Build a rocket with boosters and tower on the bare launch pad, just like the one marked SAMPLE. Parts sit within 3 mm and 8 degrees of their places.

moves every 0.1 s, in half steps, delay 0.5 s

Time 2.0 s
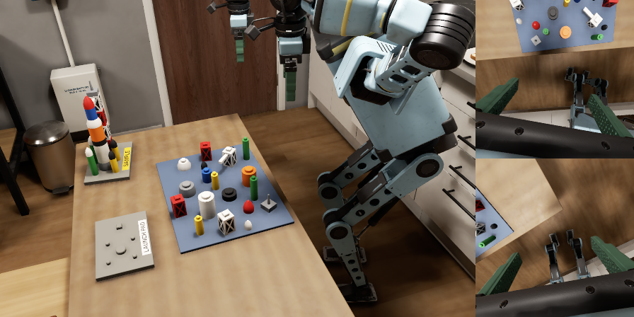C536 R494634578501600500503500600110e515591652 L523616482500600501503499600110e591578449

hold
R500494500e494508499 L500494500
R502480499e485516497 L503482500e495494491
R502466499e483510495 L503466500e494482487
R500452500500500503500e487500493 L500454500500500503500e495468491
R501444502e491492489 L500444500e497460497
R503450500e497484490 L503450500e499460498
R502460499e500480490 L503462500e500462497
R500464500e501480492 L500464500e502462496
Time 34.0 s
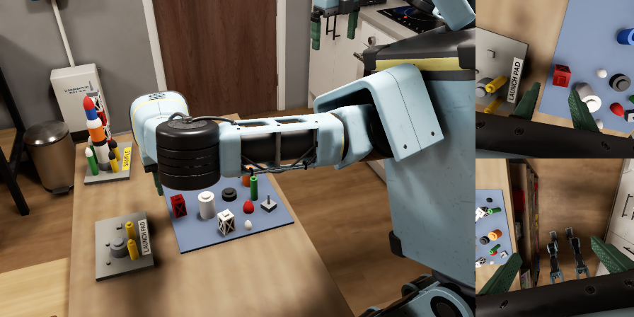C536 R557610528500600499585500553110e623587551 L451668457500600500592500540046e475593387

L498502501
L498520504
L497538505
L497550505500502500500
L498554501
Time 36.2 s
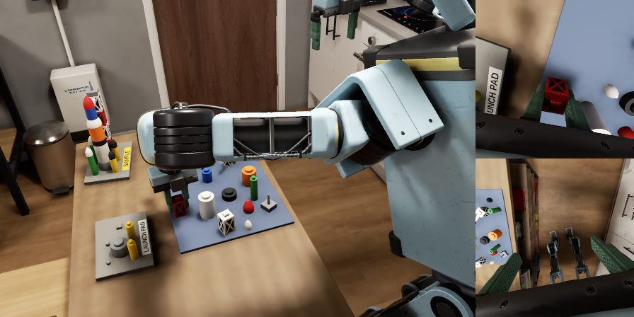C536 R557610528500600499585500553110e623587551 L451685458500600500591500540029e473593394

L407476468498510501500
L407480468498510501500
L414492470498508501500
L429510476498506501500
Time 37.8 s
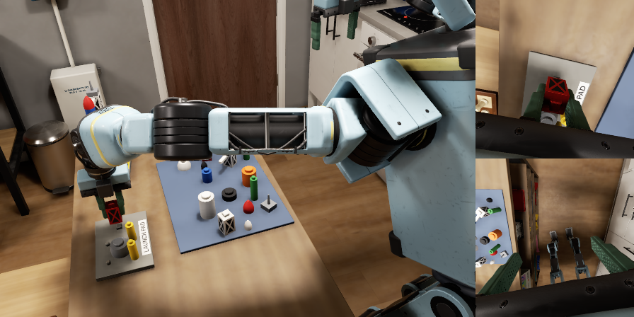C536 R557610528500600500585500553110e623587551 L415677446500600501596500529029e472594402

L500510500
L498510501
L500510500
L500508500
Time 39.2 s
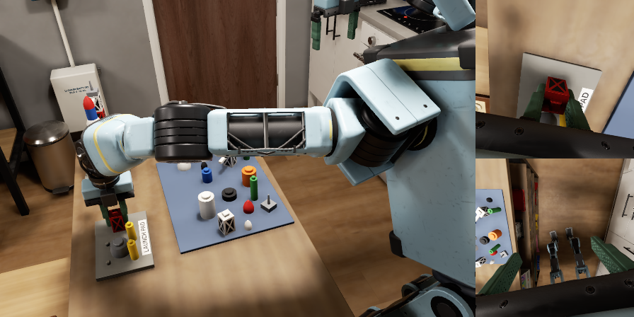C536 R557610528500600499585500553110e623587551 L415684446500600501596500529029e471597404

hold
hold
hold
hold
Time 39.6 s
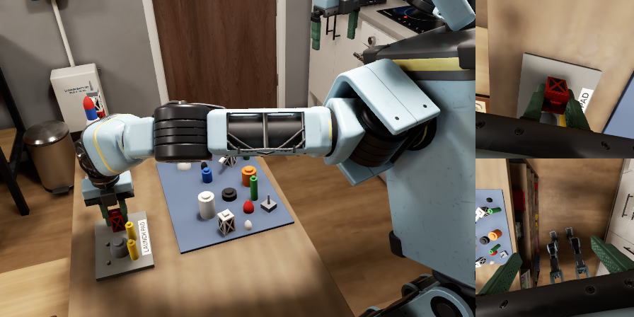C536 R557610528500600500585500553110e623587551 L415684446500600500596500529037e471597404

L500478500
L504456499
L522438498
L544434497
L573450498
L595476500
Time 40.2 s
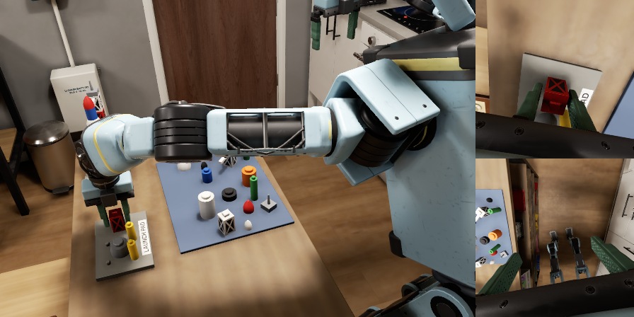C536 R556610528500600499585500553110e623587551 L415682446500600500596500529040e471596404

L603492509
L603498519499500498495
L604500526
L603500532
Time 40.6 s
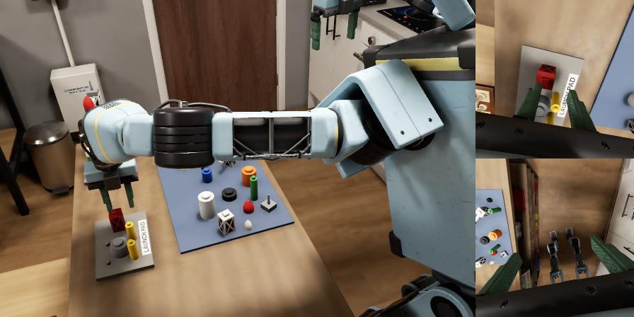C536 R557610528500600499585500553110e623587551 L425669446500600501596500529040e474593391

L600500535
L600498537
L600498537500500497500e492470525
L600498540
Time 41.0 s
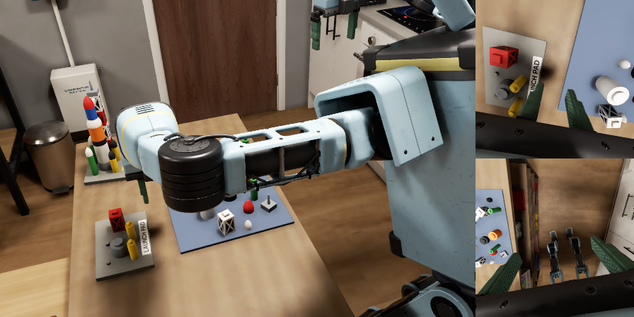C536 R556610528500600499585500553110e623587551 L447668449499600500596501529035e477600380

L598498541502500499500
L597498543
L591500542
L581500537
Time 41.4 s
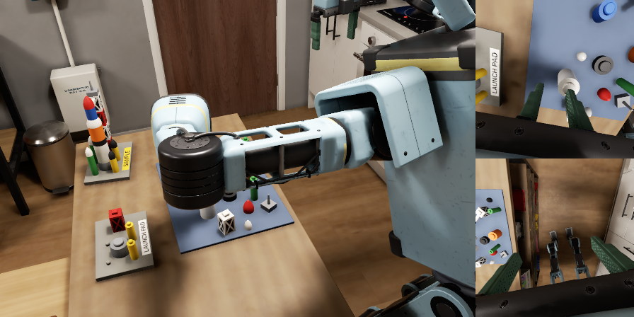C536 R557610528500600500585500553110e623587551 L469667457499600499596501529035e477596383

L564500528
L542500520502500496500
L522500511
L508500504
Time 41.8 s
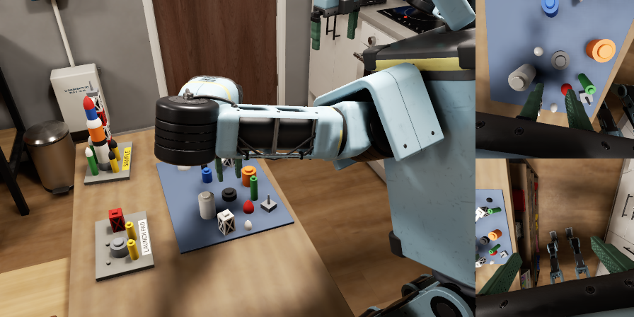C536 R557610528500600500585500553110e623587551 L490667466499600500596501529035e475584396

L501500502500500500500
hold
hold
L501526494
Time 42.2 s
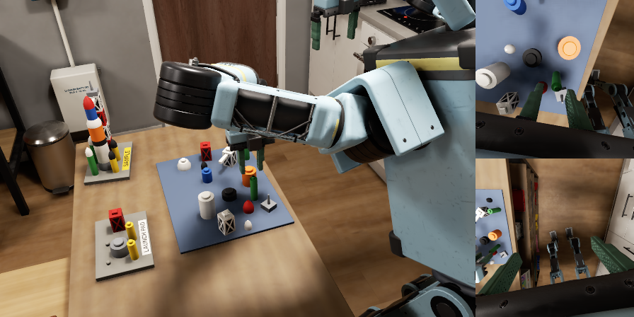C536 R557610528500600500585500553110e623587551 L500667470500600500596500529035e475579405

L501550492
L501556494
L499548498
L500536500
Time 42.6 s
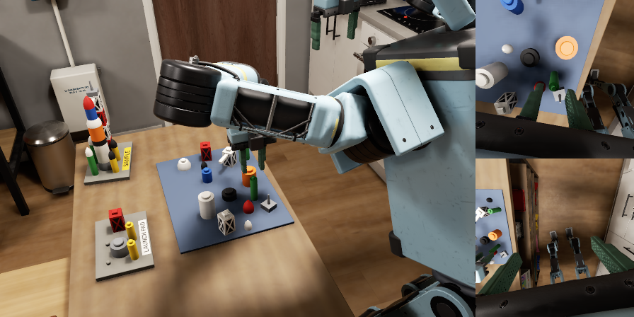C536 R557610528500600500585500553110e623587551 L500667471500600500596500529035e475578406

L500524500
L500512500
hold
hold
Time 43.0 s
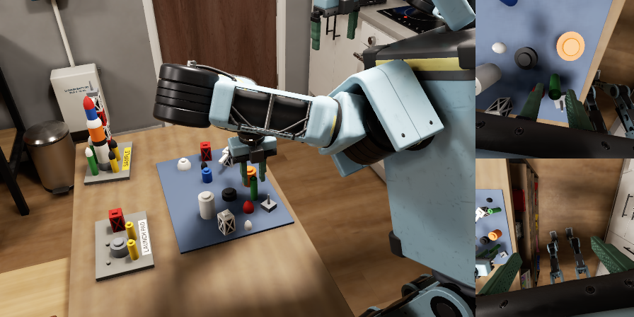C536 R556610528500600500585500553110e623587551 L500678469500600500596500529035e474582410

L500500500500500500465
hold
hold
hold
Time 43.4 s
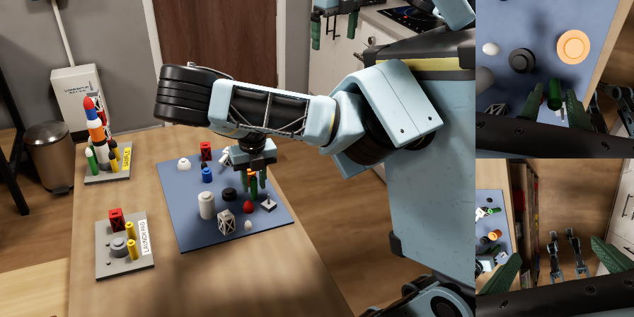C536 R557610528500600500585500553110e623587551 L500681469500600500596500529035e473583412

L500496500
L500478500e501500486
L499456498
L493432495
L482416491
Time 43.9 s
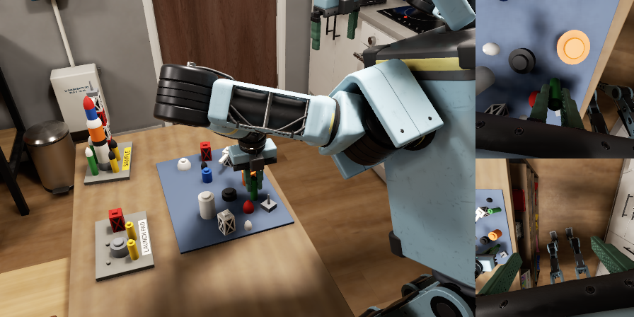C536 R557610528500600500585500553110e623587551 L500681469500600500596500529018e473583412

L456428474
L429448457
L416470447e509578400
L411484444e512600416
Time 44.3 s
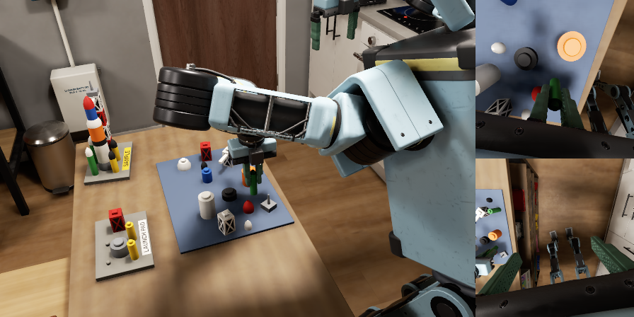C536 R556610528500600499585500553110e623587551 L499672469500600500596500529018e474581405

L409496442e517610432
L409500442e521608450
L409502442e520592468
L408504441497498503500e519572479
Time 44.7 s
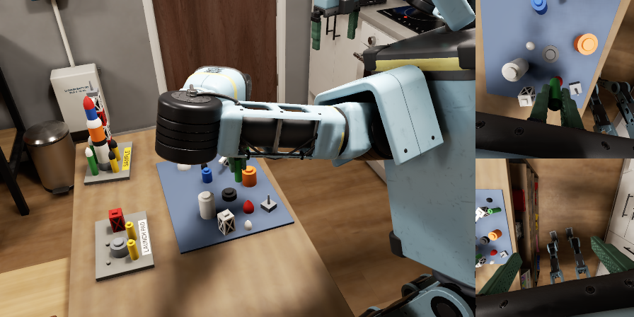C536 R557610528500600499585500553110e623587551 L486659461500600501596499529018e476590385

L407504439
L408502441
L407502439
L407502439
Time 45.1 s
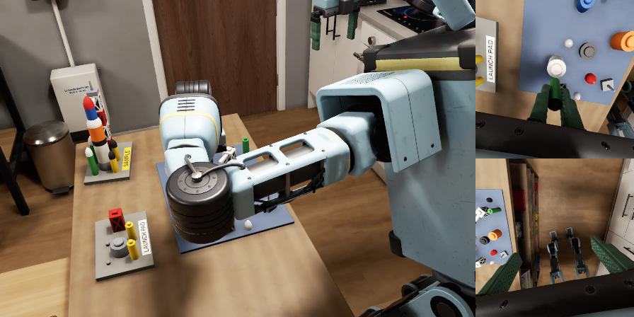C536 R557610528500600499585500553110e623587551 L466658449501600501596499528018e481613373

L408504441
L406508442497500503500
L409516442
L413526444
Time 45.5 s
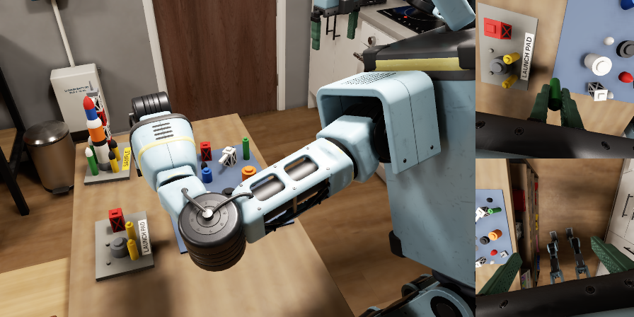C536 R557610528500600499585500553110e623587551 L446659436501600501596499529018e484622371

L431542456498500501500
L452550469
L474546480
L490534490
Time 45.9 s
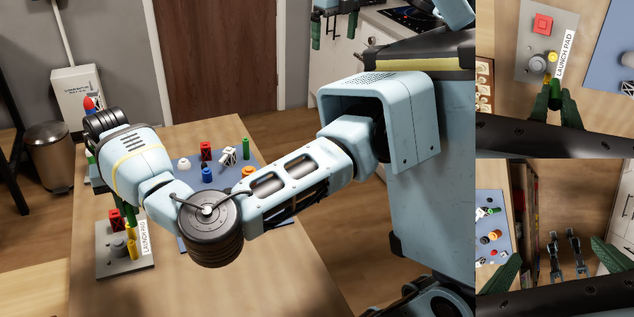C536 R557610528500600500585500553110e623587551 L427661424501600501596499529018e482618372

L497518497
L499506498
hold
hold
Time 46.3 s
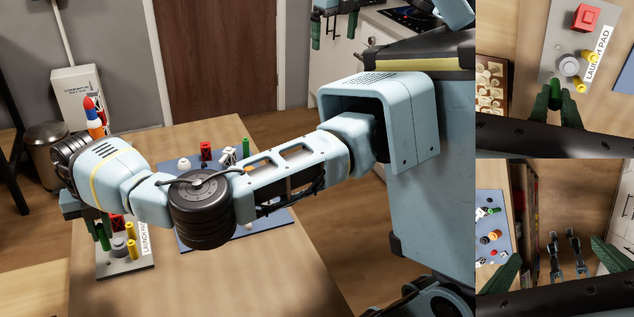C536 R556610528500600500585500553110e623587551 L416670417501600500596499529018e480611375

L498510501
L497520503
L497520503
L498516501
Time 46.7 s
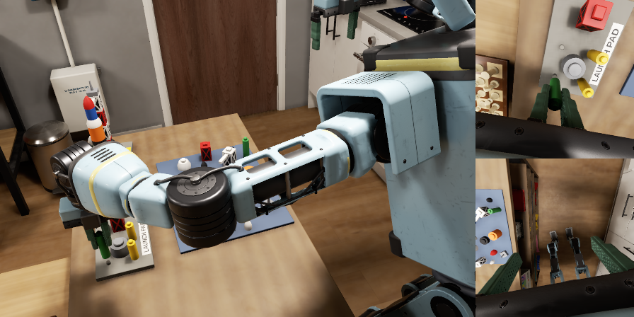C536 R557610528500600500585500553110e623587551 L416673417500600500596500529018e480611375

L500512500
L499510498
L500510500
L500510500
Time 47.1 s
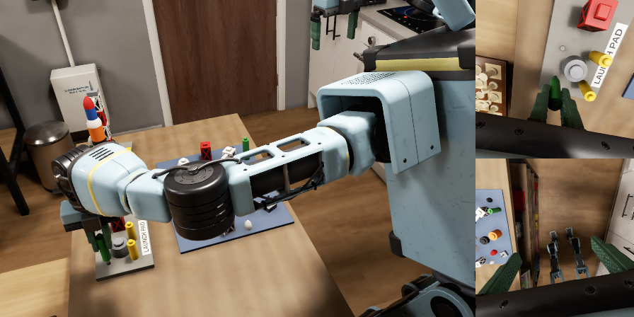C536 R557610528500600500585500553110e623587551 L415676418500600500596500529018e479607376

L500510500
L499506498
L500504500
L500502500
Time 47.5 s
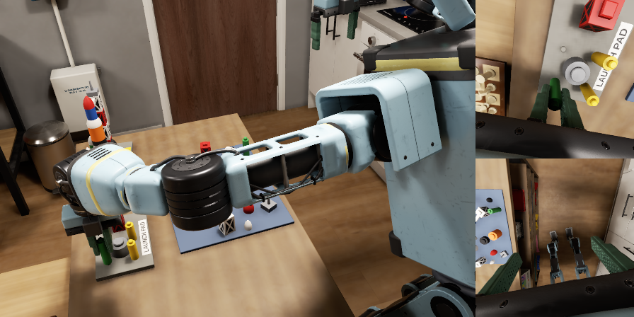C536 R557610528500600500585500553110e623587551 L415679418500600500596500529018e478604378

hold
hold
L500502500498500501511
hold
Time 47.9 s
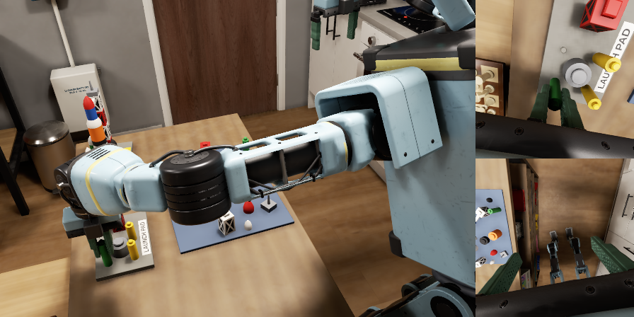C536 R557610528500600500585500553110e623587551 L415680418500600500596500529018e478603378

hold
hold
hold
hold
L500476500
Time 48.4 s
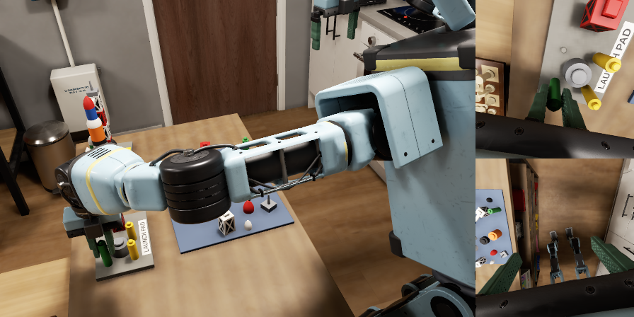C536 R557610528500600499585500553110e623587551 L415680418500600500596500529029e478603378

L501450502
L511430514502502499500e508540481
L523422528502504499500
L540438550500506500500
L556462573500508500500
L564484582499510498500
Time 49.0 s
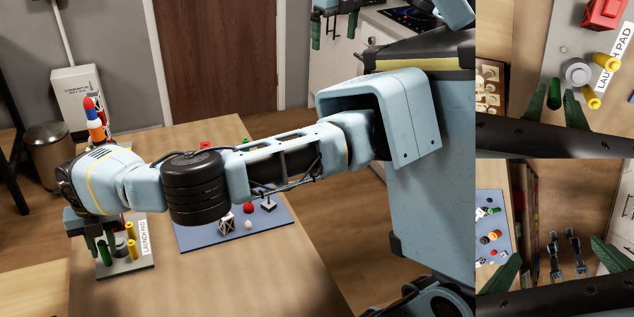C536 R556610529500600499585500553110e623587551 L415676418500600500596500529029e479608376

L568494584499510498500
L569502585500510500500
L568506584502510499506
L568508587502510499500
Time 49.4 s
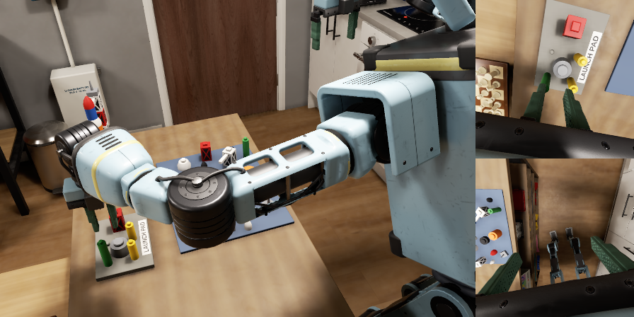C536 R557610528500600500585500553110e623587551 L422662426500600501597500526029e480610375

L568508587502510499500
L571508587502510499500
L569508585502510499500
L571508587502510499500
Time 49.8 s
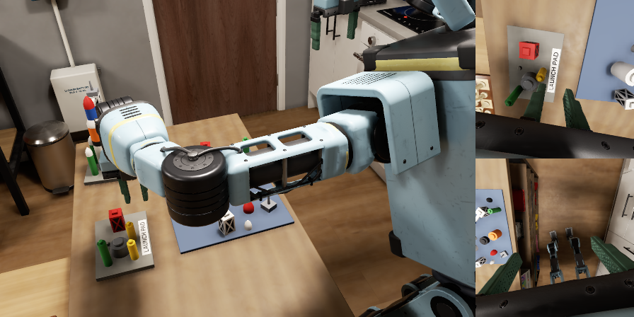C536 R557610528500600500585500553110e623587551 L437661444499600499598501518029e477596381

L569508588502510499500
L568508587502510499500
L569508585502510499500
L568506584502508499500
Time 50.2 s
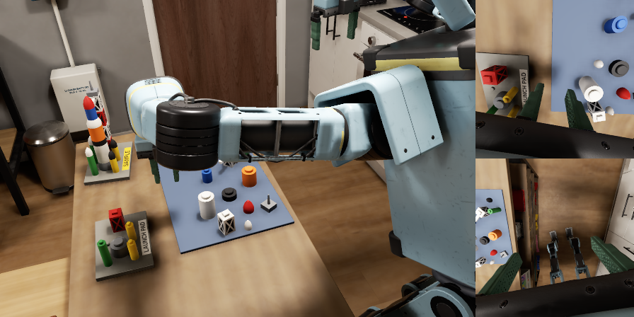C536 R557610528500600500585500553110e623587551 L452662463499600499599501511035e475583396

L567506585502508499500
L567506585502510499500
L568508584502510499500e511516576
L564508579503510500500e502538563
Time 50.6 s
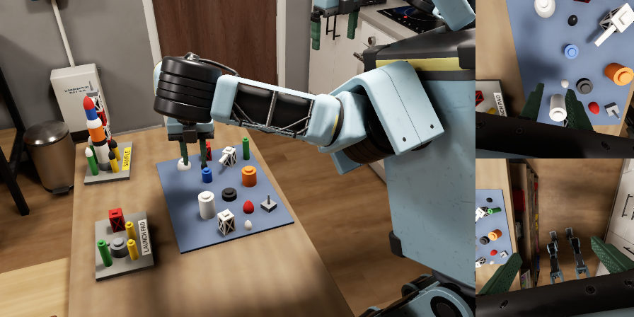C536 R557610528500600500585500553110e623587551 L467664481500600499600500503035e476576415

L557508570500508500500e501544556
Re500502500 L543502556502506499500e507528546
L529506536500504500500e509514534
L514496520
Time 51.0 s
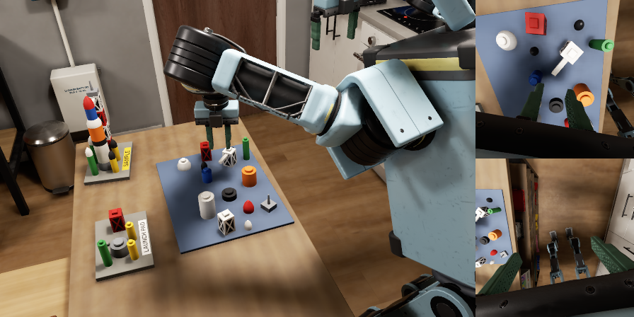C536 R557610528500600500585500553110e623587551 L482665500500600499600500496035e479575435

hold
hold
L498498501
L501502502
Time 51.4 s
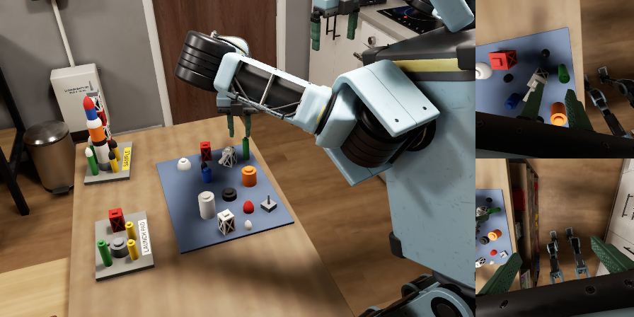C536 R557610529500600499585500553110e623587551 L493666514500600499600500491035e480582445

L504524502
L506546501
L503554500
L500548500
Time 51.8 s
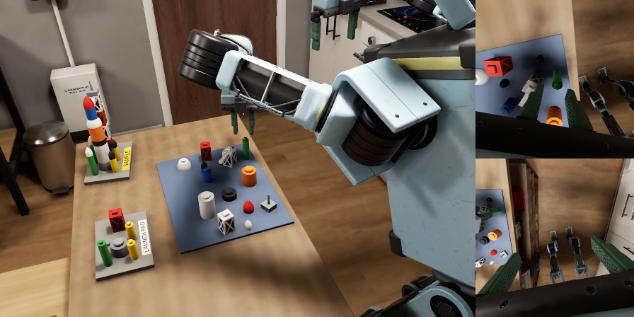C536 R556610528500600499585500553110e623587551 L494667515500600500600500491035e481582446

L500536500
L500524500
hold
L500504500
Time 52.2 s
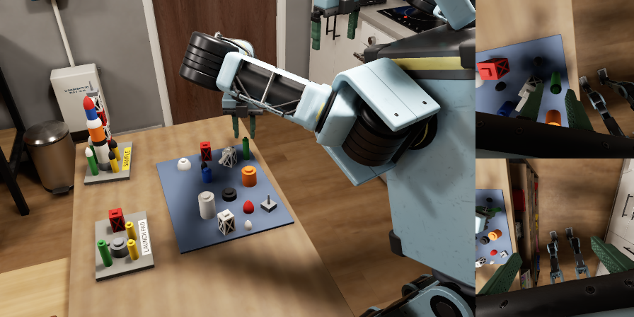C536 R557610528500600499585500553110e623587551 L495673515500600499600500491035e481585449

L500500500
hold
L500500500502502499465
hold
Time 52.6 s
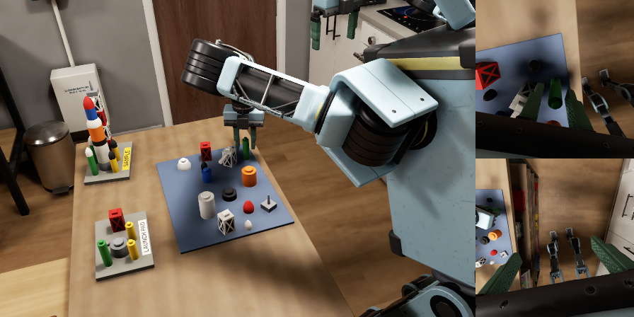C536 R557610528500600500585500553110e623587551 L495680515500600499600500491035e481588450

L500500500500500500500
hold
L500496500
L500480500
L499458498
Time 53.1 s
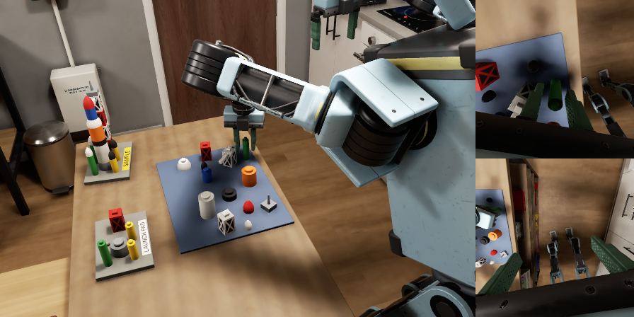C536 R557610528500600499585500553110e623587551 L495680515500600500600500490025e481588450

L495432497500498500500
L487418487
L468428467500494500500
L446446446499492498500
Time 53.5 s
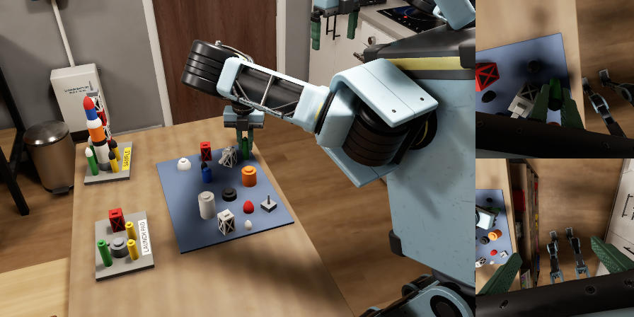C536 R557610528500600499585500553110e623587551 L495680515500600500600500490018e481587449

L433468433497490500500
L428482427498490501500e478508415
L428494427500490500500
L427498426500490500500
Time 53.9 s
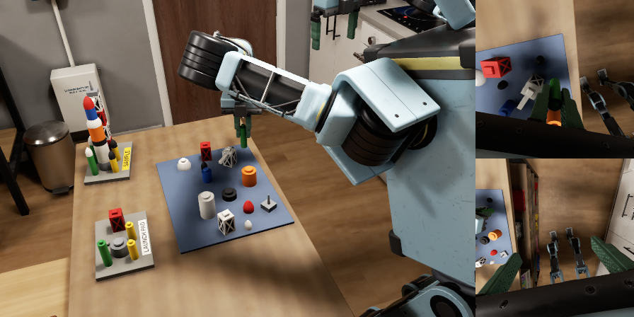C536 R557610529500600499585500553110e623587551 L493665513500600501600500491018e479580441

L425498427498492501500
L426500428498492501500
L426502428498490501500
L427502426498490501500
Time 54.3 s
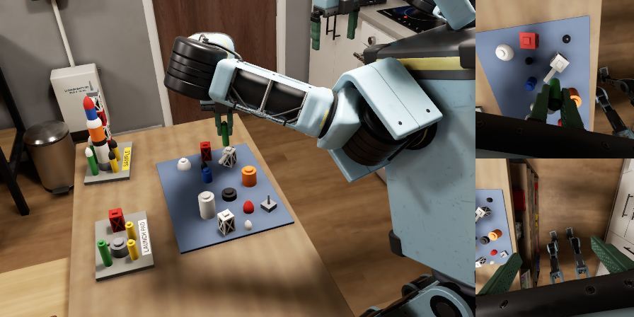C536 R556610528500600499585500553110e623587551 L478658498500600500600500499018e474581423

L427500426500490500500
L427500426500490500500e503530443
L427500426498490501500e503530453
L428500427498490501500e504528461
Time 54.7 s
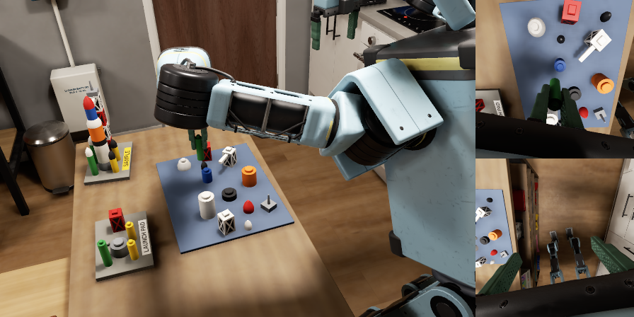C536 R557610528500600499585500553110e623587551 L462658482500600500600500506018e473585407

L426500428498490501500
L428500427498492501500
L428502427498492501500
L428508427500490500500
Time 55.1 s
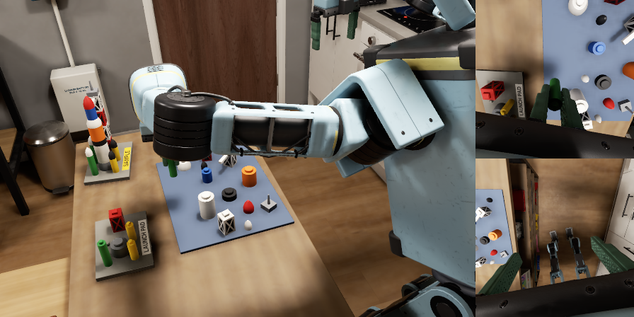C536 R557610528500600499585500553110e623587551 L445658466500600501599500513018e474591394

L429516429500490500500
L432528432498490501500
L447540448
L466550468498496501500
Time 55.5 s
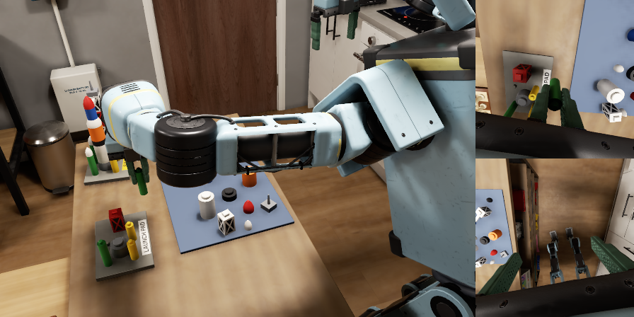C536 R557610528500600499585500553110e623587551 L429658450500600500598500520018e475596388

L483546485
L495532497
L500516500
hold
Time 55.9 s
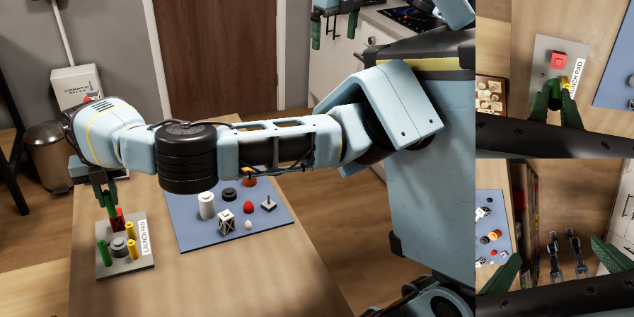C536 R557610528500600500585500553110e623587551 L414663435501600500596499527018e474597389

hold
hold
L503512503
L505522503
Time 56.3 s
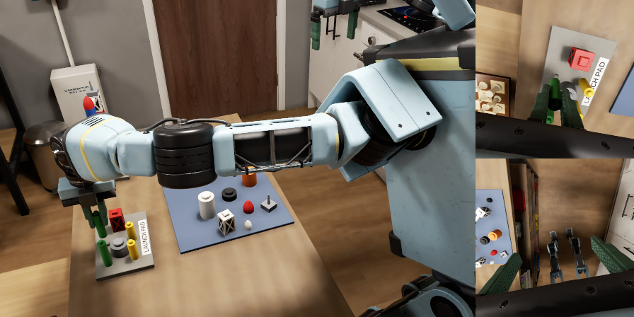C536 R556610528500600500585500553110e623587551 L411672432500600500596500529018e473598392

L504520502
L500514500
L500512500
L500512500
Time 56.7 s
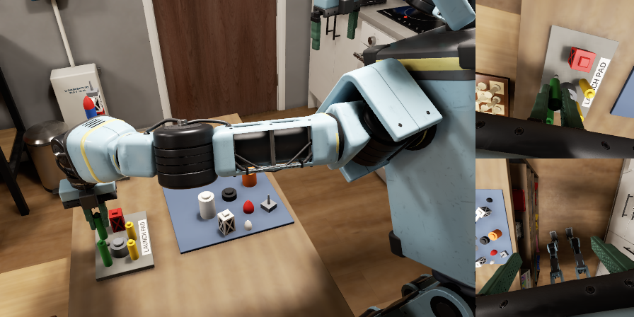C536 R557610528500600500585500553110e623587551 L411673432500600500596500529018e473598392

L500510500
L500508500
L500510500
L500508500
